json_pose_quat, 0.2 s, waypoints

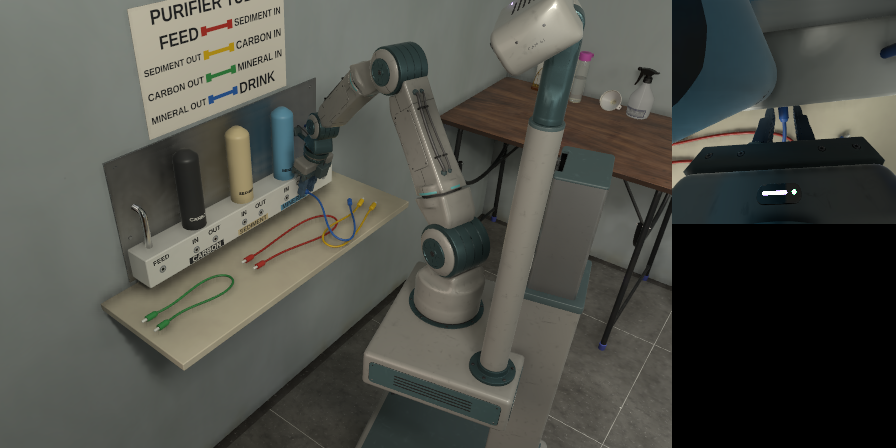R 547 -266 68, 28 -8 -96, -27 -96 0, 26. Base. Camera -137 1039 928, 34 -76 -55, -91 -42 1
{"arm": {"position": [0.547, -0.266, 0.068], "rotation": [0.022, 0.980, -0.134, 0.145], "gripper": 0.026}, "base": [0.000, 0.000, 0.000]}

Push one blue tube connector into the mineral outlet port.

{"arm": {"rotation": [0.022, 0.980, -0.133, 0.144]}}
